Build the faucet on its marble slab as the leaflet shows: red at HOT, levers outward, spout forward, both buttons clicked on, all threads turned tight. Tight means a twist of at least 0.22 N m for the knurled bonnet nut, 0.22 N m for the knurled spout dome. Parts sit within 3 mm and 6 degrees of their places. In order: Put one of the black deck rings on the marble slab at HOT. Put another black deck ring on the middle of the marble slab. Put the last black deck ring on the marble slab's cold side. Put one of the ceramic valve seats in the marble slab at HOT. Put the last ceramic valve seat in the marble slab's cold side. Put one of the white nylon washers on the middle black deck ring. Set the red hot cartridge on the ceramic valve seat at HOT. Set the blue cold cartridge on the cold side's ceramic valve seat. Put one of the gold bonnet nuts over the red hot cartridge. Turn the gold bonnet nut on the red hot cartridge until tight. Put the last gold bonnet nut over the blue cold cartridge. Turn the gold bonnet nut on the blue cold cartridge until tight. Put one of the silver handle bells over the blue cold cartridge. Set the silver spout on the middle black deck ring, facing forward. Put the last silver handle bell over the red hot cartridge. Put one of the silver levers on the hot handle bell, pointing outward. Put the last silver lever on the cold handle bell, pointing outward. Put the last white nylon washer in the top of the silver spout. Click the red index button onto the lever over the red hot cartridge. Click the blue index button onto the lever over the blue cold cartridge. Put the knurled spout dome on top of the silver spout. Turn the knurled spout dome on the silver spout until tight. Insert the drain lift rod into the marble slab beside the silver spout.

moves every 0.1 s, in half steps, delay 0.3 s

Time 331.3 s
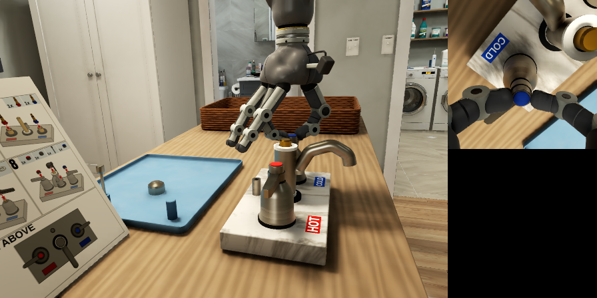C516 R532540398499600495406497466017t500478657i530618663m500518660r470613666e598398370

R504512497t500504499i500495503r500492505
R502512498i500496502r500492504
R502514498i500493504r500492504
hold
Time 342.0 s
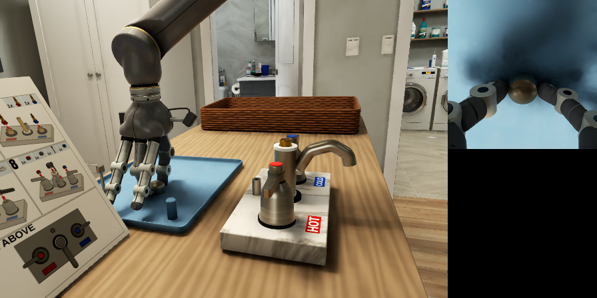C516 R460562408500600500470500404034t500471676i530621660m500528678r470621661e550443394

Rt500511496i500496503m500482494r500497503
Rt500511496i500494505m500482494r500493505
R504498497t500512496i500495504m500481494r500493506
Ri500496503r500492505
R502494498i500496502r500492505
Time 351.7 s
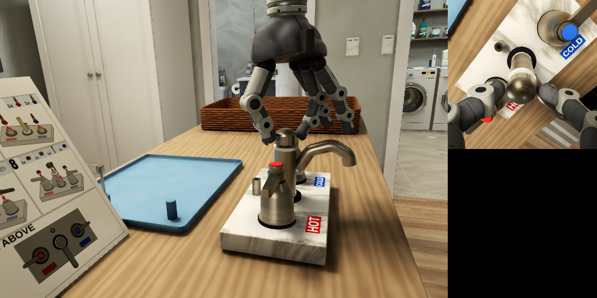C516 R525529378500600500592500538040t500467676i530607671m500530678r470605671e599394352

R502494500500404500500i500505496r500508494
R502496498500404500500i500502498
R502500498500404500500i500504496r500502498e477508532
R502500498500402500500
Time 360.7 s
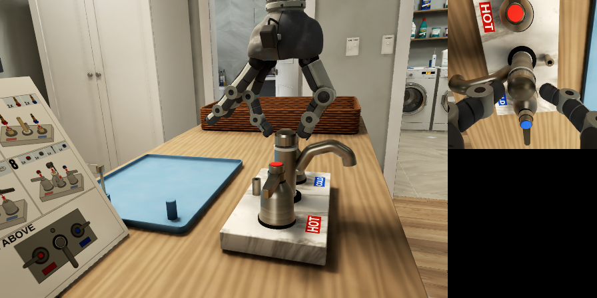C516 R525528378500600501404500529041t500467676i530623658m500531678r470624657e601393355

R502502498500404500500
R504504497500404500500
R504506499500404500500
R504508499500402500500e479514552
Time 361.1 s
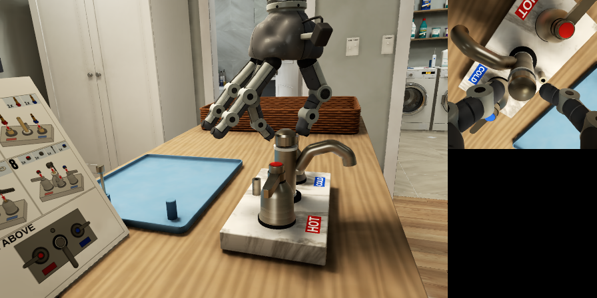C516 R525528378500600500410500455041t500467676i530623658m500531678r470624657e601394356

R504506497500426500500
R504502499500468500500
R504500497500494500500
hold
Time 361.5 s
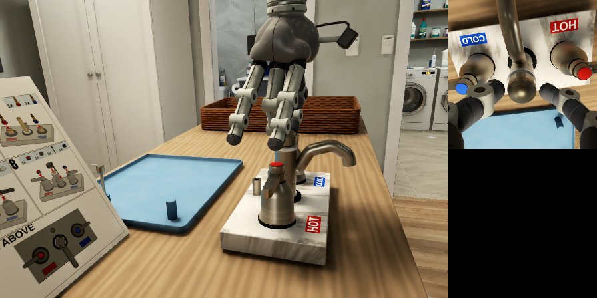C516 R525530378500600500457500410041t500467676i530623658m500531678r470624657e601394359

hold
Rt500505500m500495500
hold
Rt500505500
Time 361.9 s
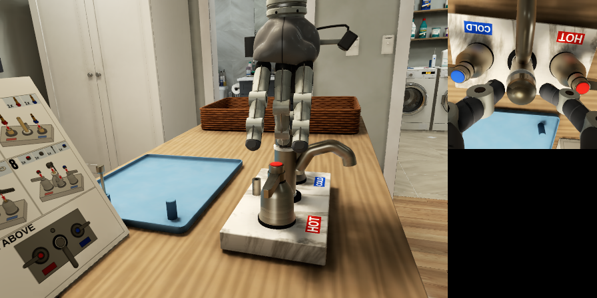C516 R525530378500600500471500404041t500467676i530623658m500531678r470624657e601394360

Rt500499500m500495500
Rt500503499i500501499m500495499r500500501
Rt500510497i500498502m500485495r500495504
Rt500517495i500494505m500477491r500493506
Rt500518494i500491507m500475490r500492506
R504498499500522500500t500518494i500491507m500475490r500492506
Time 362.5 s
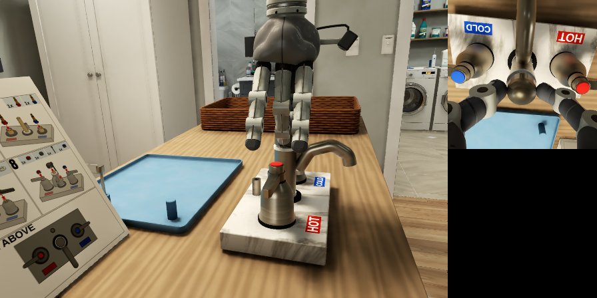C516 R525530378500600500471500404033t500470676i530623658m500526678r470625657e601394360

R502498498500562500500i500494504m500474490r500492506
R502498498500588502500i500498502r500492505
R502498500500596502500r500492505
R502498500500596500500i500501499r500492505
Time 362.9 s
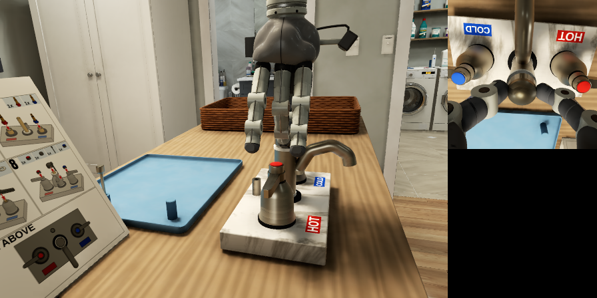C516 R525530378500600500464500407030t500472675i530612668m500525678r470616664e601394360

R502498500500598500500i500499501r500492505
R502498500500598502500i500496502r500492504
R502498500500596502500r500491504
R502498500500596500500
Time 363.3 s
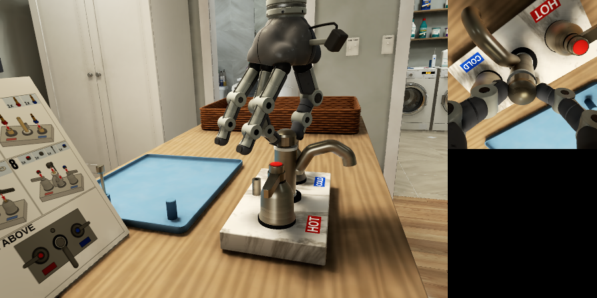C516 R525530378501600500407501463030t500472675i530608670m500525678r470605671e599394357

R504498499500596500500i500496502r500496502
R504498499500596502500i500495502
R504498499500596502500
R504498501500596500500i500495502
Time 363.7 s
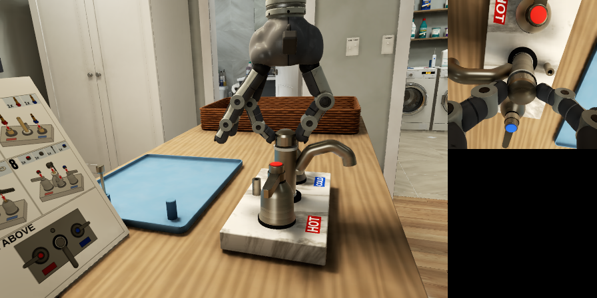C516 R525530378501600500404501528030t500472675i530604672m500525678r470596675e599394356

R504498499498596500500i500495502
R504498499500598502500
R504498499500596500500
R504498499500596500500
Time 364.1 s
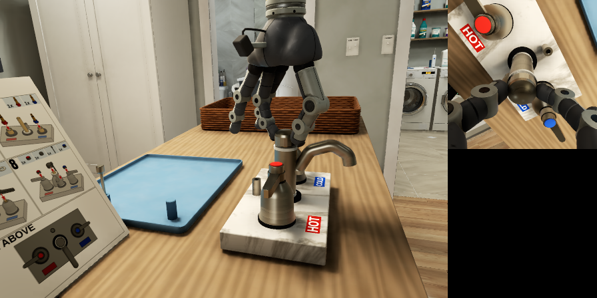C516 R525530378501600500449500586030t500472675i530599674m500525678r470594676e598394354

R506500499500598500500
R506498499500598500500
R504498499500596500500
R504500499500596500500
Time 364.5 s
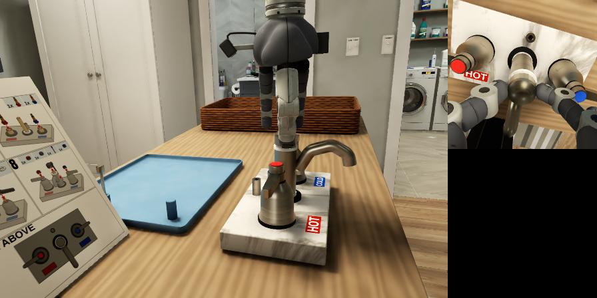C516 R525530378501600500522500598030t500472675i530595676m500525678r470594676e598394353

R506498497500596500500
R506498497500574500500
R504500499502534500500
Re475508521
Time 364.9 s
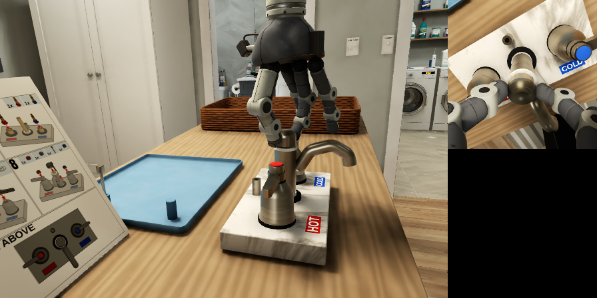C516 R525530378500600499583500555029t500472675i530595676m500525678r470594676e598394352

R504498499500500500500
hold
hold
Rt500509498m500487496
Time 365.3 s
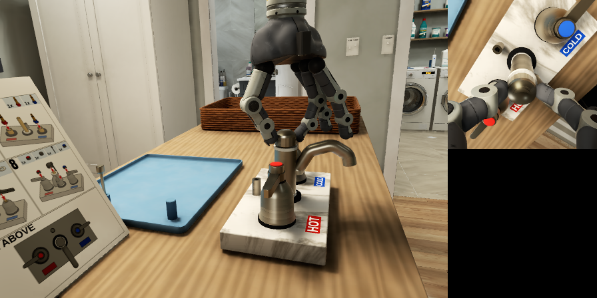C516 R525530378500600500597500524029t500472675i530595676m500525678r470594676e598394351

Rt500499500m500499500
Rt500499500m500501500
Rt500498500m500503500
Rt500497500m500503500
hold
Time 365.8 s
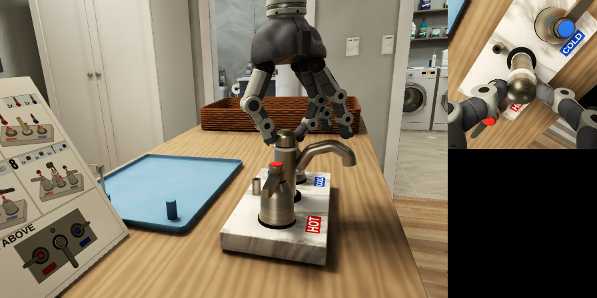C516 R525530378500600500597500524032t500470676i530595676m500526678r470594676e598394352

hold
Ri500511494m500502500r500511494
Ri500520489m500502500r500520489
Ri500520488r500520488
R504500497500476500500i500517488r500514490
R502498498500436500500i500511491r500511492
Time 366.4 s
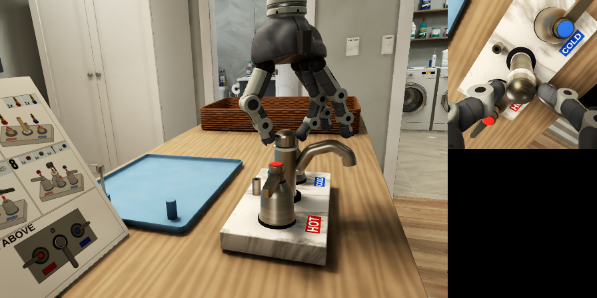C516 R525530379500600500597500524039t500467676i530597675m500529678r470597675e598394352

R502496500500412500500i500508494
R502496500500404500500r500506496
R502494500500402502500i500502499
R502494500500404502500r500501499
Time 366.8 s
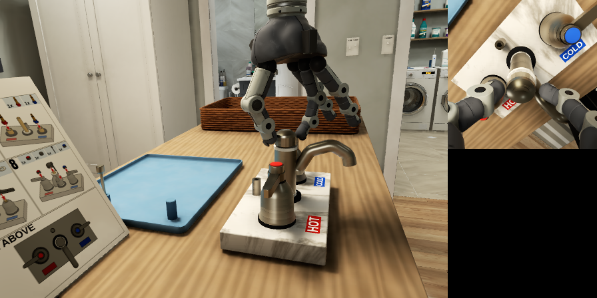C516 R525530378501600500589500546040t500467676i530620661m500530678r470618662e598394352

R502496500500404500500r500501499
R502500500500404498500i500501499
R502502498500404500500
R502500498500404500500
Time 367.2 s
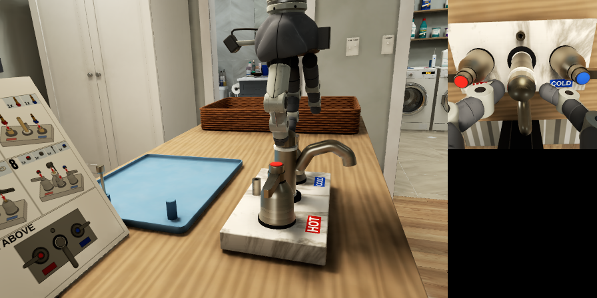C516 R525528379500600500533500594040t500467676i530624658m500530678r470623659e600393352

R504498497500402500500
R502500500500402500500
R502502500500404500500
R504500497500404500500
